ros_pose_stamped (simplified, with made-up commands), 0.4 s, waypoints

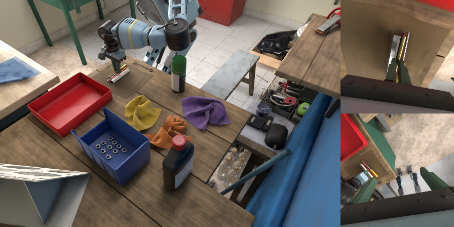R 497 40 293, 0 0 -100, 0 -100 0, 110. L 443 268 41, 0 0 -100, 30 -96 0, 7. Base. Camera 775 1162 750, -39 -53 -75, -80 60 -1
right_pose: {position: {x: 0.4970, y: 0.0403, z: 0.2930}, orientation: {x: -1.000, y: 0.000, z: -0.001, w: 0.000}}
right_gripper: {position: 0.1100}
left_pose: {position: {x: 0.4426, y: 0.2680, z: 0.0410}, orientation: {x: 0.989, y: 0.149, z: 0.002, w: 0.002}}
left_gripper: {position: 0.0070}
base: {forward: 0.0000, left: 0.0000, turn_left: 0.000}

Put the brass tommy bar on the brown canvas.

right_pose: {position: {x: 0.4977, y: 0.0404, z: 0.2936}, orientation: {x: -1.000, y: 0.000, z: 0.000, w: 0.000}}
left_pose: {position: {x: 0.4410, y: 0.2692, z: 0.0350}, orientation: {x: 0.989, y: 0.149, z: 0.002, w: 0.002}}
left_gripper: {position: 0.0045}
